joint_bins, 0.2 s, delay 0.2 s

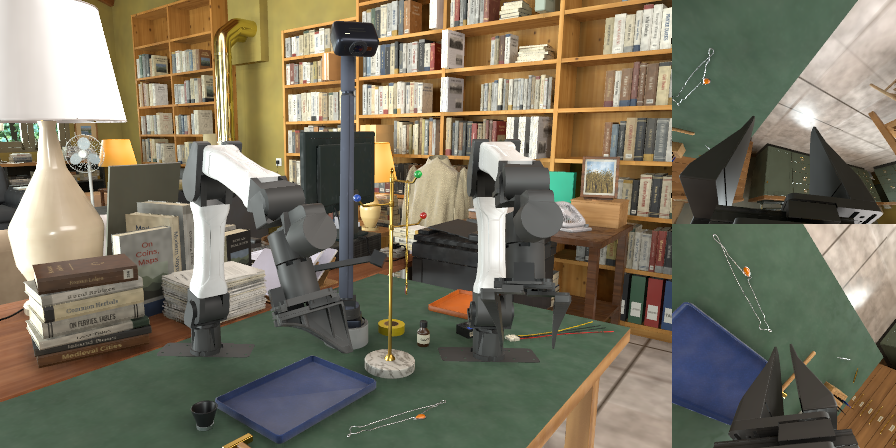R joints 41 9 97 50 89 111, 354 13 142, 30 29 -91, 88 29 38, 16. L joints 2 -14 113 61 89 -16, 313 299 139, 35 -4 -94, 31 95 8, 73. Camera 1109 42 466, -98 -6 -18, -6 100 -1

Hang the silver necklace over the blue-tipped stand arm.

141 140 117 129 128 127 54 124 125 129 130 129 121 248
